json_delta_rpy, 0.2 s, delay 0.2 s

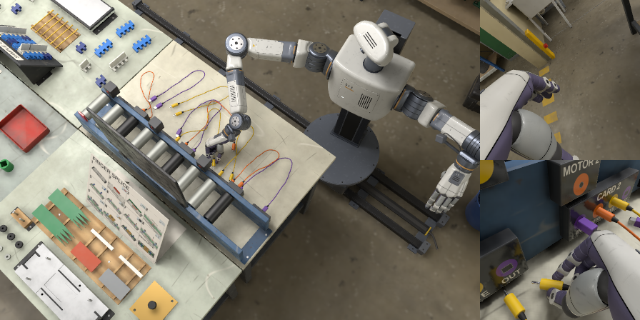R 618 -413 28, 55 24 -80, 39 -92 0, 2, tips 14 34 124, 16 57 126, 7 43 68, -10 40 60, -21 40 54. L 451 399 417, 0 0 -100, -100 0 0, 96, tips 15 12 123, 21 -106 124, 4 -106 125, -13 -107 122, -28 -104 102. Base. Camera 1171 133 1880, -31 -22 -93, -52 85 -3

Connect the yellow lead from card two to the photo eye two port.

{"right": {"position": {"x": -9.4, "y": -37.1, "z": 22.3}, "rotation": {"roll": -0.2, "pitch": 0.1, "yaw": -5.6}, "grip": 0.00, "middle": {"middle_x": 0.0, "middle_y": 0.1, "middle_z": -1.8}, "little": {"little_x": -0.4, "little_y": 1.1, "little_z": -1.3}}}
